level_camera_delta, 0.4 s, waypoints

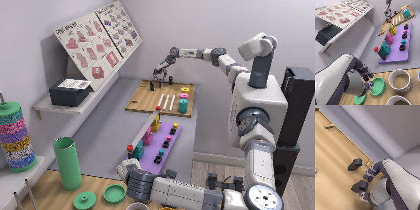R 30 781 1732, 0 100 0, -100 0 3, 31, tips 16 24 124, 23 70 126, 7 70 125, -10 40 66, -21 39 60. L -79 689 661, -12 94 32, 31 34 -89, 5, tips 15 -37 124, 24 -57 125, 6 -56 126, -10 -40 66, -22 -39 60. Base. Camera 861, 1 50 87, 100 -1 0

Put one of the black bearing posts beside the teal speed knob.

R500530500500502500499t500499500i500500500m500500500r500500500l500500500 L500500500t500500500i500500500m500500500r500500500l500500500 B500500500
